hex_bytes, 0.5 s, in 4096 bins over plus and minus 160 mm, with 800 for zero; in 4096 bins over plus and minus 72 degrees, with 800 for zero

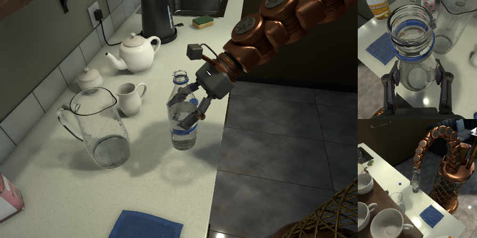R -18 391 396, -73 60 -33, -40 1 92, 59. Camera 584, -4 72 70, 100 5 0

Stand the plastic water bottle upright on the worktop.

45F7EA9038B080976E6AC
